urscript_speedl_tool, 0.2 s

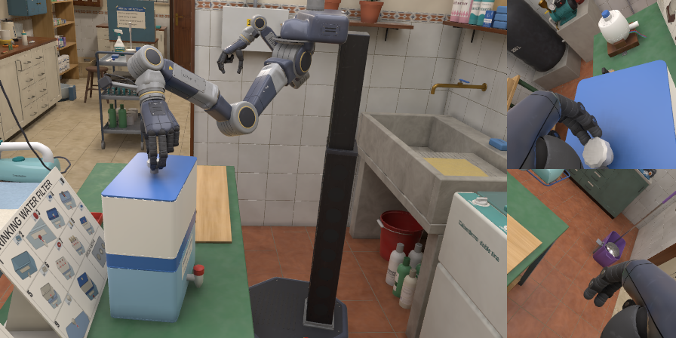R -80 340 2028, 0 100 0, -98 0 -18, 53, tips 15 13 124, 24 81 126, 7 81 125, -10 40 66, -21 39 59. L -211 387 996, 0 100 0, -45 0 89, 30, tips 15 -24 124, 24 -69 125, 6 -70 125, -10 -40 66, -22 -39 59. Base. Camera 740, 2 37 93, 100 -6 0

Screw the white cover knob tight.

speedl(in_tool([0.001, -0.002, -0.001, 0.00, 0.00, 0.00]), a=5) # right
rq_move(115) # right
set_thumb([0.000, 0.000, 0.000]) # right
set_index([0.000, 0.000, 0.000]) # right
set_middle([0.000, 0.000, 0.000]) # right
set_ring([0.000, 0.000, 0.000]) # right
set_little([0.000, 0.000, 0.000]) # right
speedl(in_tool([-0.002, -0.004, -0.002, 0.00, 0.01, 1.08]), a=5) # left
rq_move(220) # left
set_thumb([0.004, -0.052, -0.009]) # left
set_index([-0.005, 0.021, -0.005]) # left
set_middle([0.000, 0.021, -0.010]) # left
set_ring([0.000, 0.000, -0.011]) # left
set_little([0.004, -0.005, -0.010]) # left
set_base([0.000, 0.000, 0.00])
